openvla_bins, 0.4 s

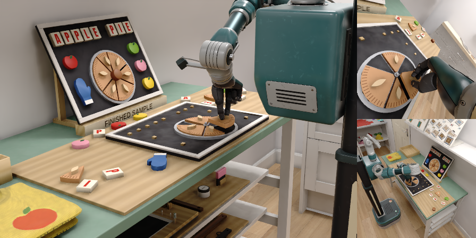R 128 -15 1383, 6 94 33, 32 -33 89, 7, tips 15 36 124, 24 57 125, 6 58 125, -10 42 56, -22 42 51. Base. Camera 480, -2 -95 -30

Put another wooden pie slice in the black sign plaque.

129 137 130 120 132 114 0 129 128 127 128 128 128 128 128 128 128 128 128 128 128 128 128 128 128
